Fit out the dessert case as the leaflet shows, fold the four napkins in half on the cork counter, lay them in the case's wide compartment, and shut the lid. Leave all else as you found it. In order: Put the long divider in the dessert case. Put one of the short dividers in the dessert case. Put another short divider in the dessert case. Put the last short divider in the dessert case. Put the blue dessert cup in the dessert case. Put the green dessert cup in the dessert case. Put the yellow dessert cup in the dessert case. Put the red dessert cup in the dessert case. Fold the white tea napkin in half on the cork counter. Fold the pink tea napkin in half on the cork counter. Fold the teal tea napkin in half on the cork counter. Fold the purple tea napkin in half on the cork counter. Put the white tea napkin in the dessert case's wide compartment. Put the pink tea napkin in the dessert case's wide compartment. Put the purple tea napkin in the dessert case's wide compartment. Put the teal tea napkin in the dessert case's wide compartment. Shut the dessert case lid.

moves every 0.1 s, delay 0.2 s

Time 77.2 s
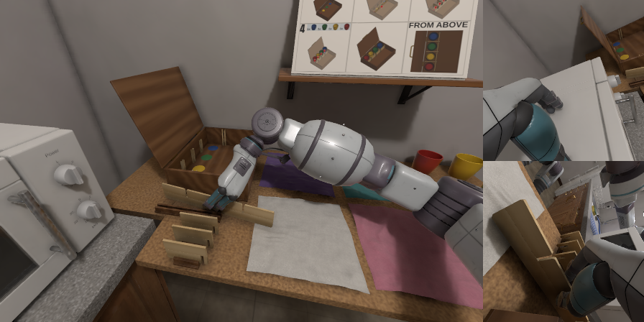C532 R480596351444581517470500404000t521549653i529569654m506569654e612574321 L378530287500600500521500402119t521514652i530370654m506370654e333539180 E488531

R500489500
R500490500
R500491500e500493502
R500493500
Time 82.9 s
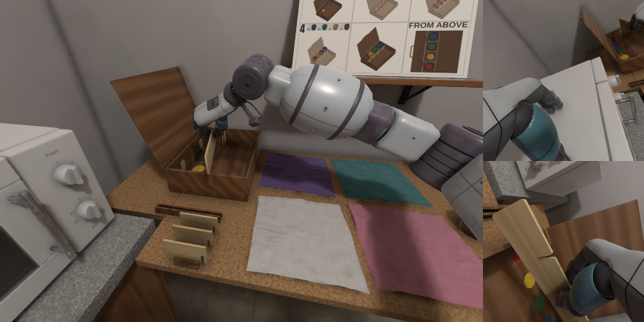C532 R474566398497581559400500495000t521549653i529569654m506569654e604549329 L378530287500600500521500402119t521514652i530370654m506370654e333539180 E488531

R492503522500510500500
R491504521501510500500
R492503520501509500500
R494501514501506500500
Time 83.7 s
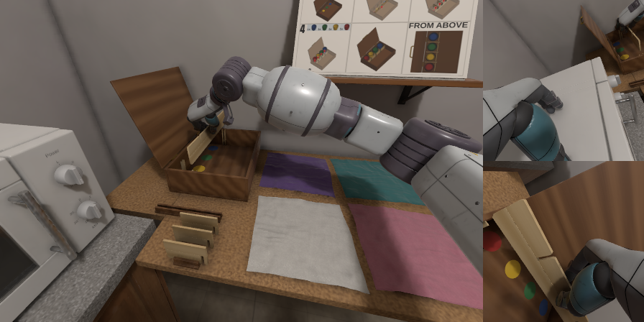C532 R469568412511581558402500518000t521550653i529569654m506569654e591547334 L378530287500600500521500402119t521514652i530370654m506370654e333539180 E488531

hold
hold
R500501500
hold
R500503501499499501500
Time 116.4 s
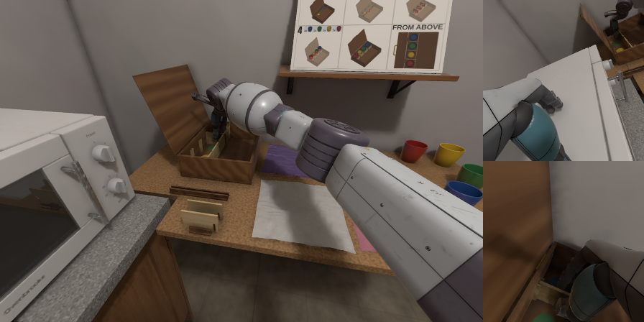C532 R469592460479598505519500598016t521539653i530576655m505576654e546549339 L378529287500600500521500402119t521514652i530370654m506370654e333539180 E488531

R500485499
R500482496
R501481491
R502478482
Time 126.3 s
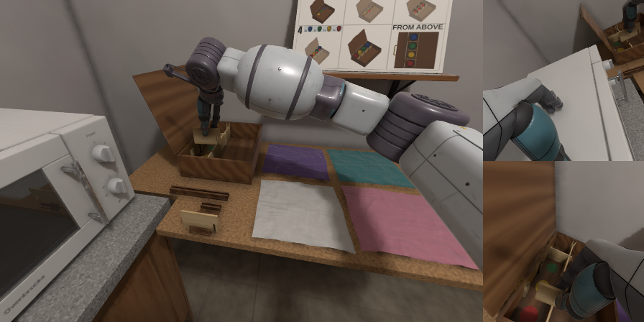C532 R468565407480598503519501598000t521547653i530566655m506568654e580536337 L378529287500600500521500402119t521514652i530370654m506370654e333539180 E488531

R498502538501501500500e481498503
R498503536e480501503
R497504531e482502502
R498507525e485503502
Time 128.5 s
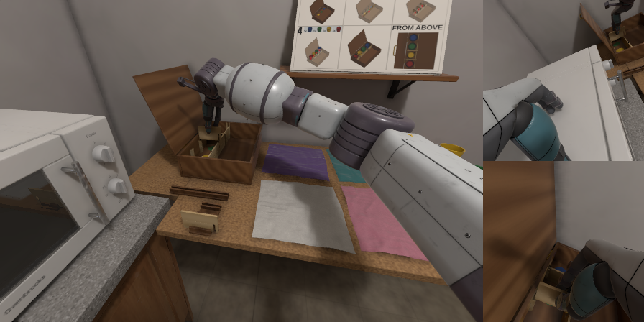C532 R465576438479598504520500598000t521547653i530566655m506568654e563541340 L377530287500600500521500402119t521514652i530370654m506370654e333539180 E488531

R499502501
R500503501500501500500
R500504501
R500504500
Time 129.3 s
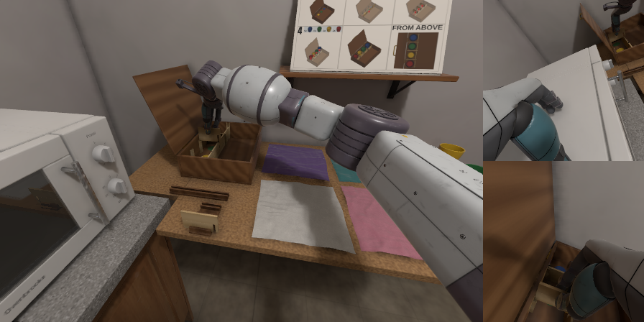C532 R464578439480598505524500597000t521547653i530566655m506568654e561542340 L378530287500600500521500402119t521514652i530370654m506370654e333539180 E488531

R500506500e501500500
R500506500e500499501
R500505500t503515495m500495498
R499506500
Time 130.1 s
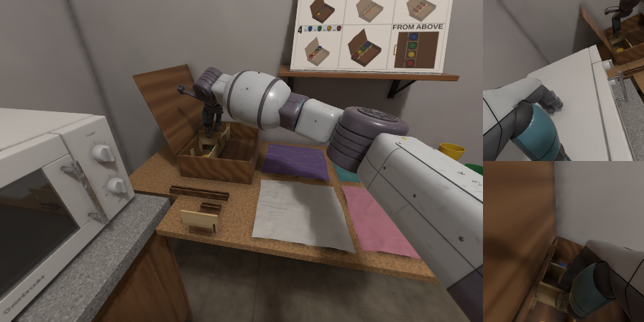C532 R465582439480598505524500597000t522547653i530566655m505568654e562543340 L378529287500600500521500402119t521514652i530370654m506370654e333538180 E488531

R500506500
R500506500
R500507500
R500507500
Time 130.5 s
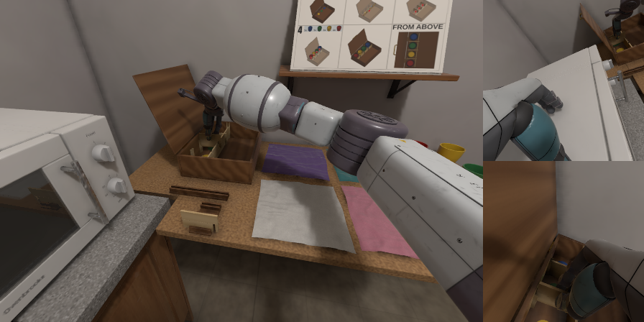C532 R465585439480598505524500597000t522547653i530566655m505568654e562544340 L378529287500600500521500402119t521514652i530370654m506370654e333539180 E488531

R500507501
R500507501
R500507500
R500506500
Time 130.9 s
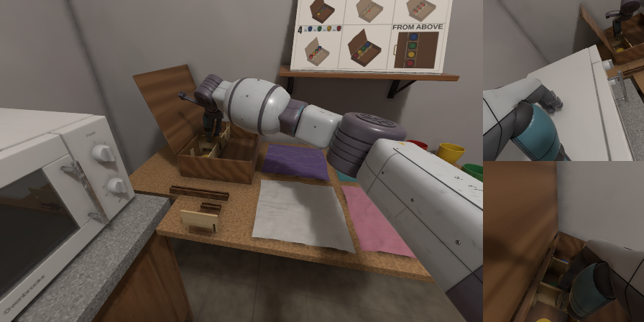C532 R465587439479598505524500597000t521547653i530566655m505568654e562546340 L378529287500600500521500402119t521514652i530370654m506370654e333539180 E488531

R500505500m501494497
R500505500
R500504501
R500504501
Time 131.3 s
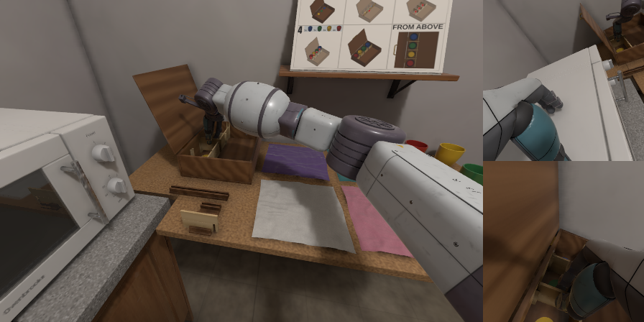C532 R465590439479598505524500597000t521547653i530566655m505568654e562547339 L378529287500600500521500402119t521514652i530370654m506370654e333539180 E488531

R500503500
R500504500
R500503501
R500503501
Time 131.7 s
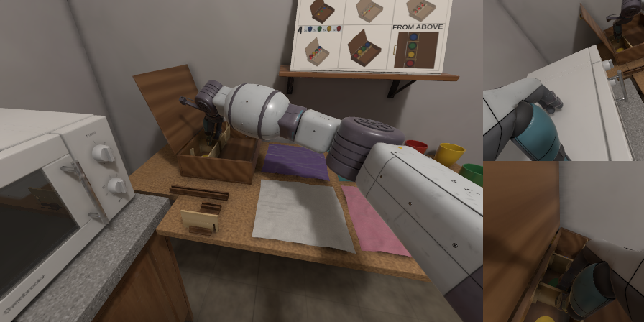C532 R465591439480598505524500597000t522547653i530566655m506568654e562548339 L378529287500600500521500402119t521514652i530370654m506370654e333539180 E488531

R500503500
R500504500
R500504501
hold
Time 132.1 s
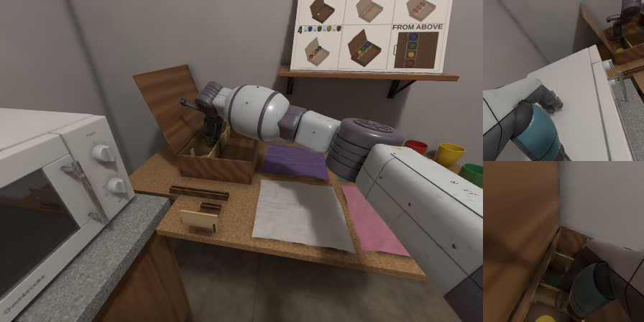C532 R465592439480598505524500597000t522547653i530566655m506568654e562549340 L378529287500600500521500402119t521514652i530370654m506370654e333539180 E488531

R500500500
hold
hold
hold
hold
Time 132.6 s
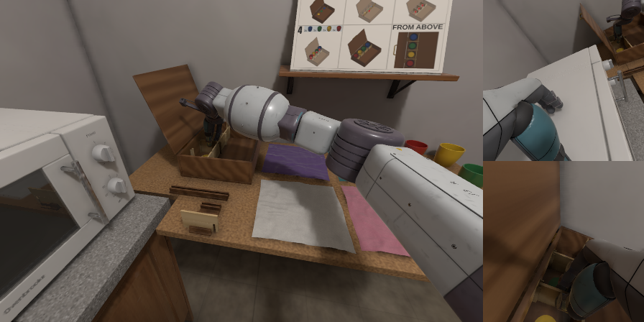C532 R465592439480598505524500597000t522547653i530566655m506568654e562549339 L378529287500600500521500402119t521514652i530370654m506370654e333539180 E488531

hold
Rt502509497i499494498m500496498
Rt500502500i500499500m500499500
Rt500499500i500501500m500501500
R500501501
Rt500500499i500501500m500501500
Rt500499500i500501500m500501500
Rt500497500i500504500m500504500
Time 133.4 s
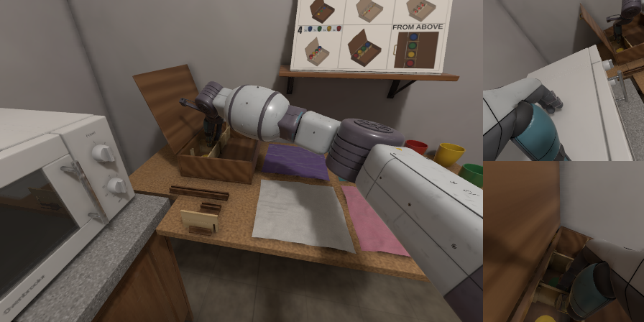C532 R465592439480598505524500597003t521544653i530567655m506569654e562549339 L378529287500600500521500402119t521514652i530370654m506370654e333539180 E488531

Rt500494500i500508500m500506500
Rt500494500i500508500
Rt500498500
hold
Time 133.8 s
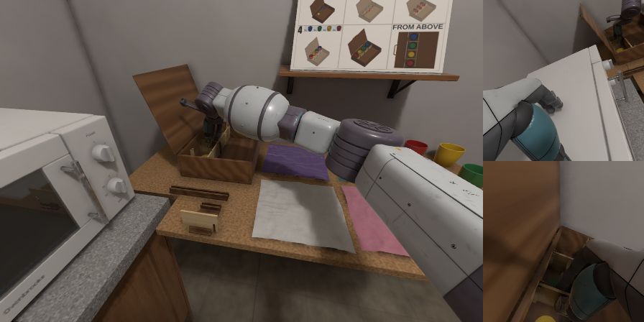C532 R465592439480598505524500597013t521540653i530573655m506574654e562549339 L378529287500600500521500402119t521514652i530370654m506370654e333539180 E488531

Rm500501500
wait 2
R500497500
R500494500
R500488500
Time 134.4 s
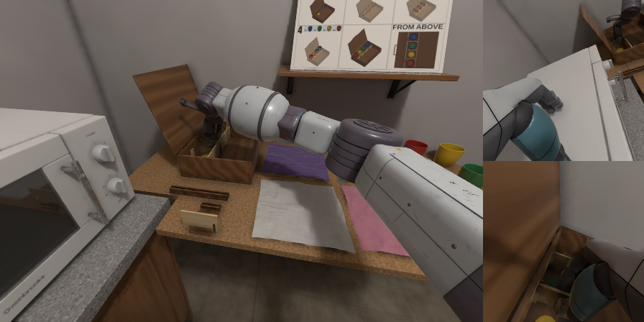C532 R465592439480598505524500597017t521539653i530576655m506576654e562549339 L378529287500600500521500402119t521514652i530370654m506370654e333539180 E488531

R500485499
R500481496
R501480492500499500500
R504478483500498500500
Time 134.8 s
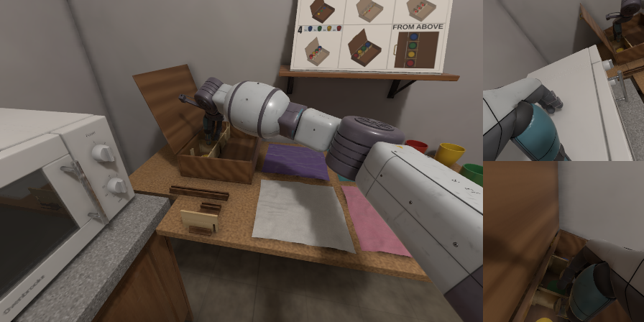C532 R465588439479598505524500597017t521539653i530576655m506576654e562547339 L378529287500600500521500402119t521514652i530370654m506370654e333538180 E488531

R506478474500498500500e522489498
R507478466500497500500e527489497
R507478462499497500500e525490497
R507483459499497499500e526494496
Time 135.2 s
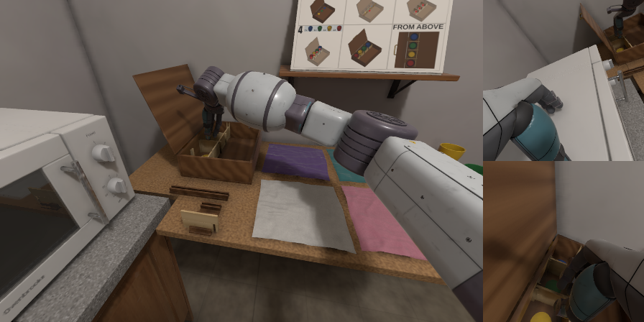C532 R465581434479598505522499597017t521539653i530576655m506576654e568544339 L378529287500600500521500402119t521514652i530370654m506370654e333539180 E488531

R507487458e526495495
R507494456499499500500e524498495
R507496456e522499495
R507499455e520501495
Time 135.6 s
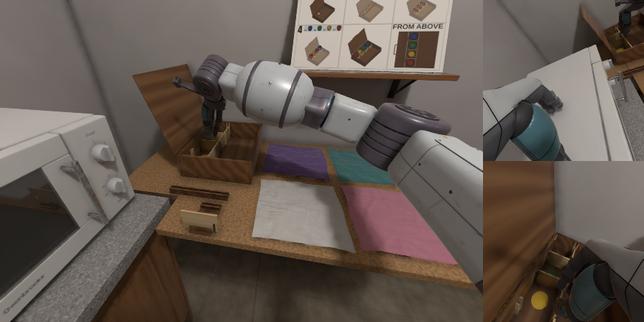C532 R469572416480598505519499598017t521539653i530576655m506576654e578541337 L378529287501600500521500402119t521514652i530370654m506370654e333538180 E488531

R507500454e519501495
R506499454e517499495
R507501455e516499495
R506500455
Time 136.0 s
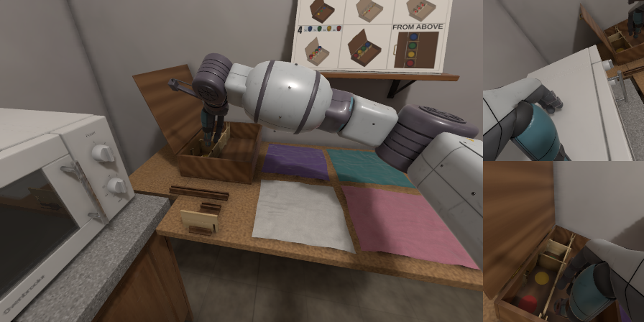C532 R471571398479598505518499598017t521539653i530576655m506576654e587541335 L378529287500600500521500402119t521514652i530370654m506370654e333539180 E488531

R506501455
R503503454
R501505455e506499498
R499507455
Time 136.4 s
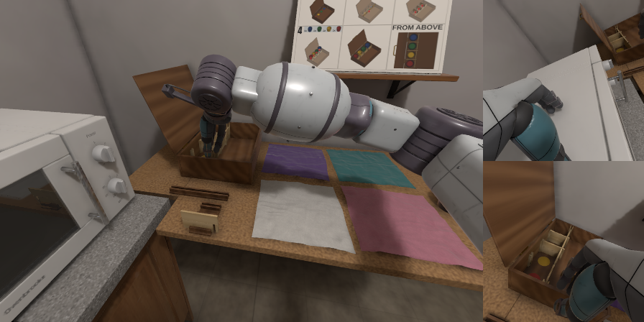C532 R474571382479598505518499598017t521539653i530576655m506576654e593542333 L377530287500600500521500402119t521514652i530370654m506370654e333539180 E488531

R498508455
R496511455
R496510455e493501503
R496510456e492484502
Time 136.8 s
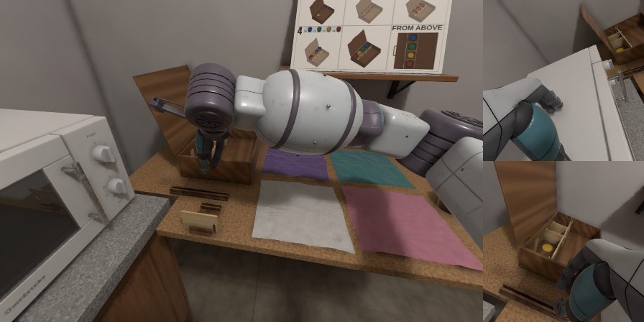C532 R474574361479598505518499598017t521539653i530576655m506576654e595543333 L377530287500600500521500402119t521514652i530370654m506370654e333539180 E488531

R496510457e491479502
R496509463e493481502
R497514470e493486502
R498515482e494491501
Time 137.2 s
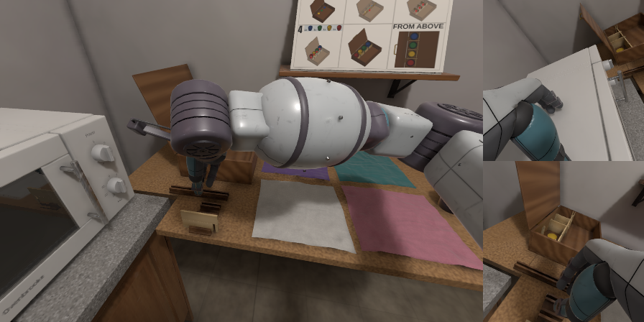C532 R473577343479598505519499598017t521539653i530576655m506576654e592538334 L377529287500600500521500402119t521514652i530370654m506370654e333538180 E488531

R498515490
R499512495
R500510497
hold
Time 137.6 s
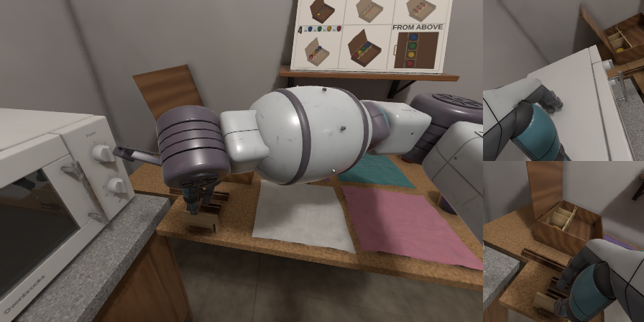C532 R472583334479598504519499598017t521539653i530576655m506576654e590535334 L377529287500600500521500402119t521514652i530370654m506370654e333539180 E488531

hold
hold
R499501500
R499502500
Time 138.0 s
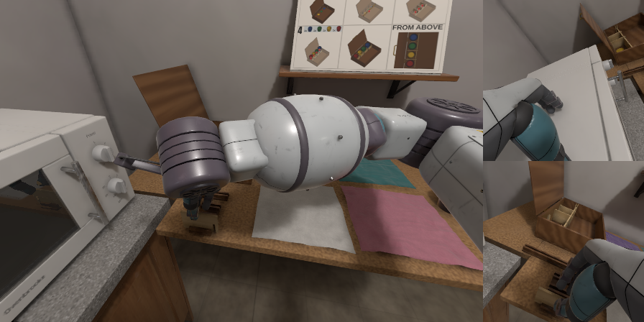C532 R472585334479598504518500598017t521539653i530576655m506576654e589537335 L378530287500600500521500402119t521514652i530370654m506370654e333539180 E488531

R500504500
R500505500
R500506500
R500506500
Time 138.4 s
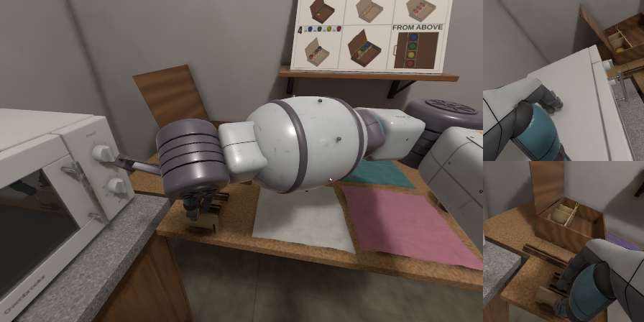C532 R472587334479598504518500598017t521539653i530576655m506576654e589537335 L378530287500600500521500402119t521514652i530370654m506370654e333539180 E488531

R500506500
R500506500
R500506500
R500506500
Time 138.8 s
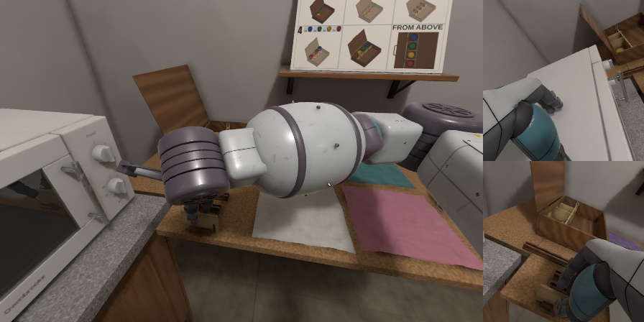C532 R472589334479598504518500598017t521539653i530576655m506576654e589539335 L378530287500600500521500402119t521514652i530370654m506370654e333539180 E488531

R500506500
R500506500
R500505500e500499500
R500503500
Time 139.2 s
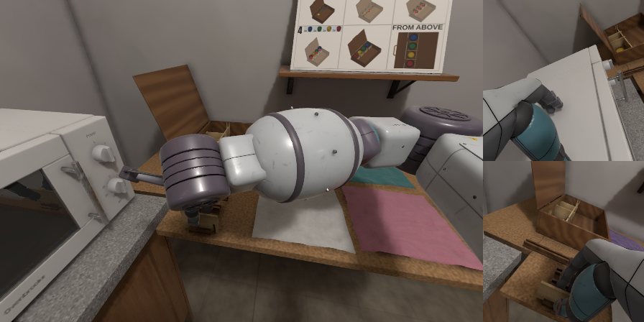C532 R472591333479598504518500598017t521539653i530576655m506576654e589541335 L378530287500600500521500402119t521514652i530370654m506370654e333539180 E488531

hold
hold
Rt500502500i500497500m500498500
Rt500505500i500494500m500495500
hold
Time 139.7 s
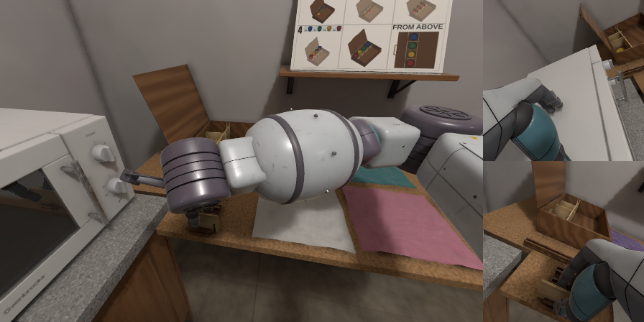C532 R472592333479598504518500598017t521539653i530576655m506576654e589540335 L378529287500600500521500402119t521514652i530370654m506370654e333539180 E488531

Rt500504500i500494500m500495500
Rt500504500i500494500m500495500
Rt500504500i500494499m500495500
Rt500499500i499498499m500495500
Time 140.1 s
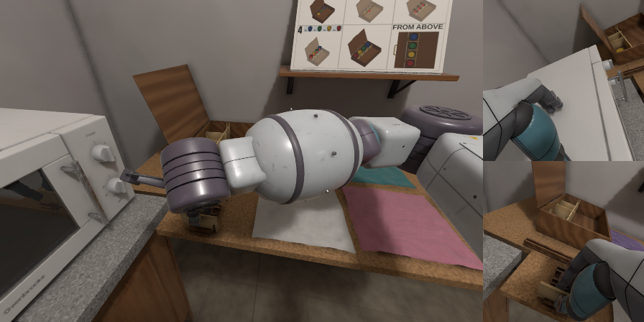C532 R472592333479598504518500598007t521544653i530570655m506571654e589540335 L378529287500600500521500402119t521514652i530370654m506370654e333539180 E488531

Rt501505498i499496498m500499499
Rt501512496i499493497m500498498
Rt502518494i500490496m500497497
Ri500489496
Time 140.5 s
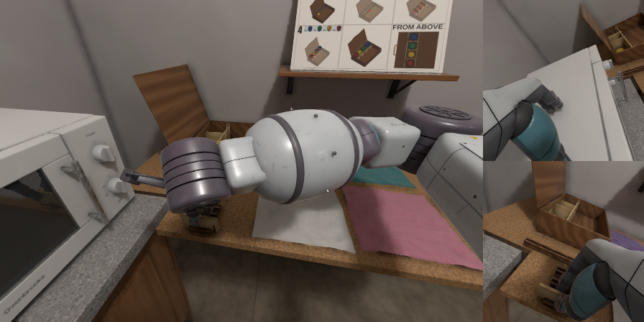C532 R472592333479598504518500598003t521544654i530567654m506567655e589540335 L378529287500600500521500402119t521514652i530370654m506370654e333539180 E488531

Rm500496498
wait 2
R500498499
R500495499
R500490500
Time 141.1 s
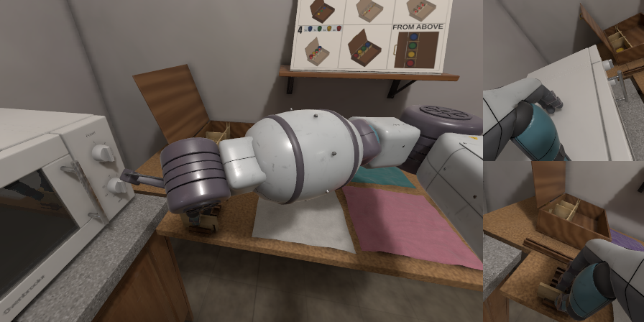C532 R472592334479598504518500598000t522546653i530566654m505568654e589540335 L378529287500600500521500402119t521514652i530370654m506370654e333539180 E488531

R500485500
R500481501
R500477503
R501472507e502483498
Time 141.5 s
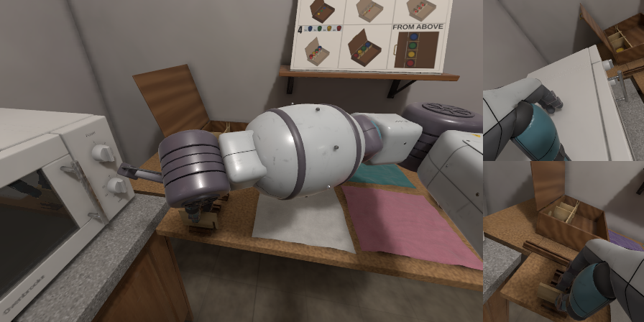C532 R472589333479598504518500598000t521546653i530566654m505568654e589539335 L378529287500600500521500402119t521514652i530370654m506370654e333539180 E488531

R501467510e503478497
R501466512
R501467515
R500475522
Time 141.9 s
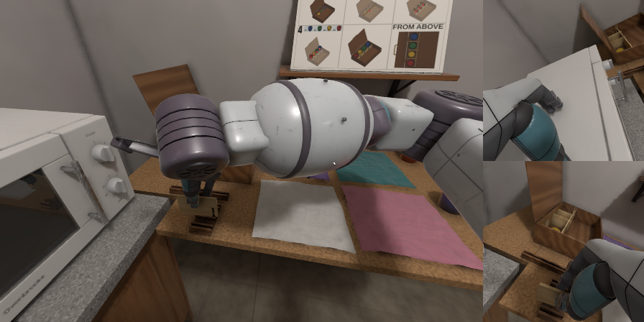C532 R472578336479598504518500598000t521547653i530566654m505568654e590532334 L378529287500600500521500402119t521514652i530370654m506370654e333539180 E488531

R499482528
R498491533e503495499
R497495537501499500500e501497498
R497497539
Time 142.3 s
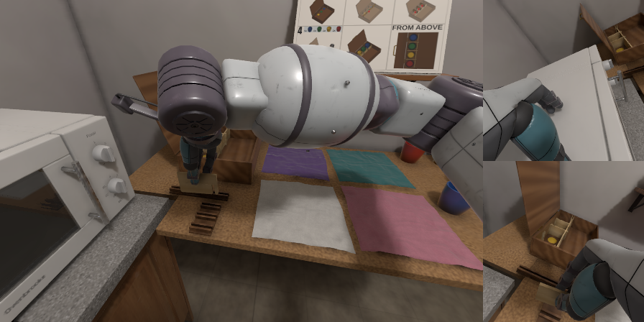C532 R472567344479598504518500598000t522547653i530566654m505568654e591528333 L378530287500600500521500402119t521514652i530370654m506370654e333539180 E488531

R496496539501500500500
R497498538e497501501
R496497538e497499501
R497497539e497500501
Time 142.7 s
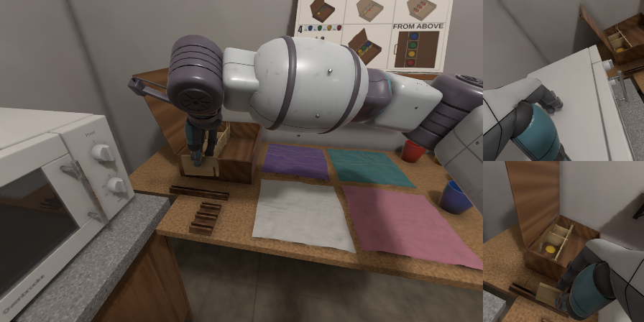C532 R471565360480598504518500598000t522547653i530566654m505568654e592527333 L378529287500600500521500402119t521514652i530370654m506370654e333538180 E488531

R496498539e495502502
R496499539t500515495i499490496m501495498e491503503
R495500538e491502503
R493500538501501501500e487503504
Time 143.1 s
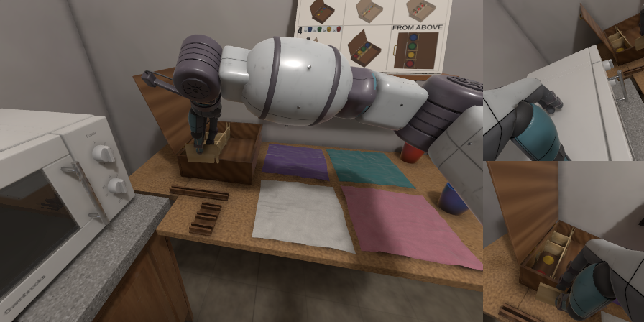C532 R469564376480598504518500598000t522547653i530566654m505568654e589528334 L378530287500600500521500402119t521514652i530370654m506370654e333539180 E488531

R491501538e485500504
R490503538501501500500
R490503537501502500500
R490504536
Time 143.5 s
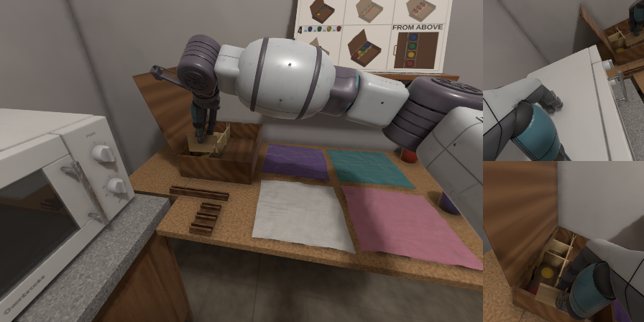C532 R466564391480598504519500598000t521547653i530566654m506568654e584529335 L378530287500600500521500402119t521514652i530370654m506370654e333539180 E488531

R491504534
R493505529501501500500
R495507523e488500502
R496509517e493502501
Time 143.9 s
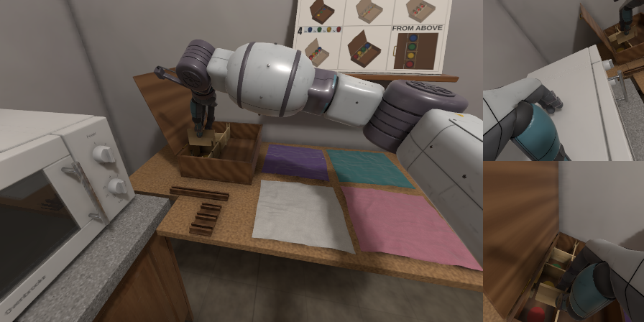C532 R463566406480598504520500598000t521547653i530566654m506568654e576530337 L378530287500600500521500402119t521514652i530370654m506370654e333539180 E488531

R498509514
R499509510
R499510507
R498510504
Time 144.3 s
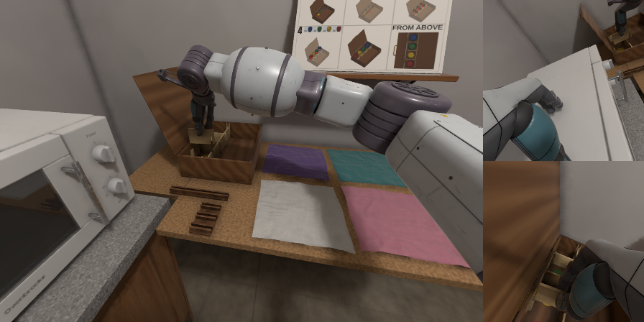C532 R461568414480598505521500598000t521547653i530566654m506568654e572531338 L378530287500600500521500402119t521514652i530370654m506370654e333539180 E488531

R498509501
R498508500
R499508500
R499506500
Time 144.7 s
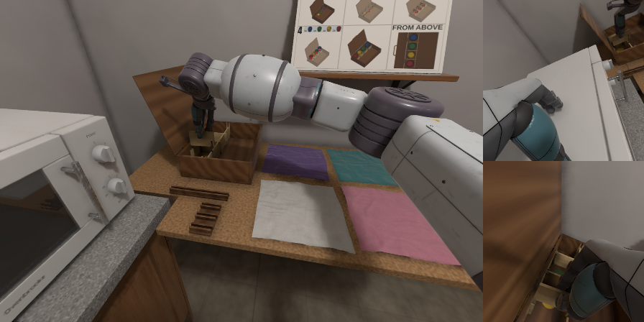C532 R460572416480598505521499598000t521547653i530566654m506568654e571533338 L378530287500600500521500402119t521514652i530370654m506370654e333539180 E488531

R500505500
hold
R500501500
hold
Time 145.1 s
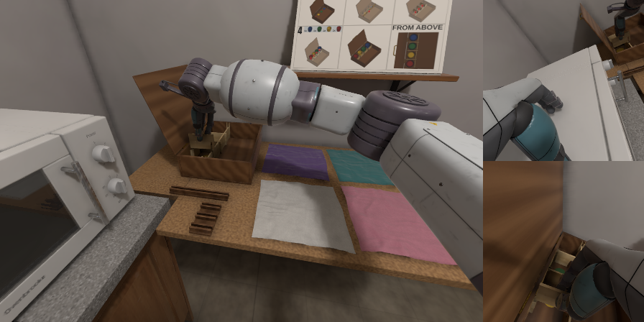C532 R460575416480598505521499598000t521547653i530566654m506568654e571535338 L378530287500600500521500402119t521514652i530370654m506370654e333539180 E488531

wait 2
R500500500500501500500
R500500500500502500500
R499500500500503500500
R499501500500503500500
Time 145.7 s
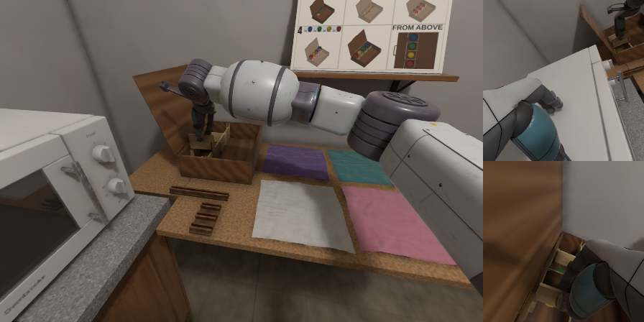C532 R460575416480598505522499598000t521547653i530566654m506568654e570535339 L378530287500600500521500402119t521514652i530370654m506370654e333539180 E488531

R499502500500503500500
R500503500
R500504500
R501504501e501499500
